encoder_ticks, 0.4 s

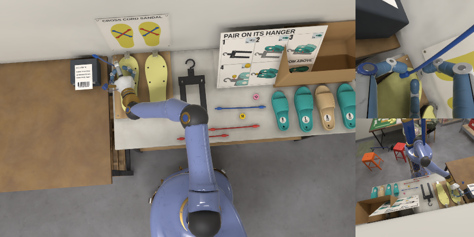R joints 21 82 47 89 5 -56 10, 774 100 824, 95 1 -32, 17 -87 47, 31, tips 0 -24 133, 20 12 133, -21 12 133. Torso joints 538. Base. Camera 230 20 2160, 16 -6 -98, -37 -93 -1
2287,2986,2580,3058,2105,1416,2159,31,0,-24,133,20,12,133,-21,12,133,538,0,0,2048

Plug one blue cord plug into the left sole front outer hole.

2285,2887,2533,3186,2132,1387,2074,31,0,-24,133,20,12,132,-21,12,132,538,0,0,2048
